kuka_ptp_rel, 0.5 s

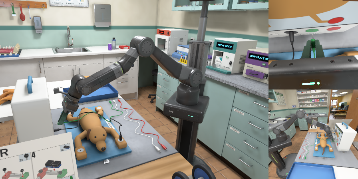R joints 33 67 44 -4 39 7, 699 -501 70, 40 -30 -87, -60 -80 0, 11. Torso joints 495. Base. Camera 1307 224 583, -83 -42 -35, -46 89 2

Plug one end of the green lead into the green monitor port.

PTP_REL {A1 0.01, A2 2.05, A3 -4.51, A4 0.19, A5 2.46, A6 -0.25}
GRIP(0.1)
